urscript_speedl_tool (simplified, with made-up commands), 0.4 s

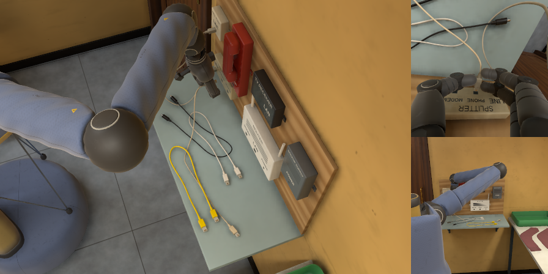R 5 1158 928, 17 96 21, -48 -11 87, 6, tips 0 -17 159, 15 11 160, -15 12 161. Base. Camera 1238, 0 85 53, 100 0 0

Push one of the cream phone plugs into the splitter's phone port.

speedl(in_tool([-0.027, 0.003, 0.005, -0.04, 0.02, -0.03]), a=5)
rq_move(255)
set_thumb([0.000, 0.000, 0.000])
set_index([0.000, 0.000, 0.000])
set_middle([0.000, 0.000, 0.000])
set_base([0.000, 0.000, 0.000])
